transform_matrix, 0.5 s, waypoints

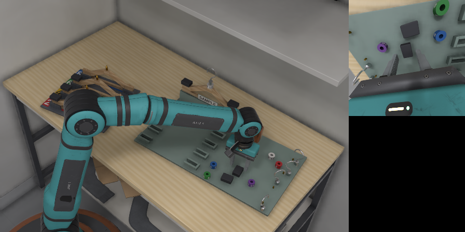R 501 -529 57, 0 0 -100, 4 100 0, 47. Camera -612 -798 1376, 65 32 -69, 46 -89 3
matrix: -0.999 0.039 0.000 0.501 0.039 0.999 0.000 -0.529 0.000 0.000 -1.000 0.057; gripper: 0.047

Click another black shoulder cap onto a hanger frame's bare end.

matrix: -0.999 0.039 0.000 0.501 0.039 0.999 -0.001 -0.529 0.000 -0.001 -1.000 0.024
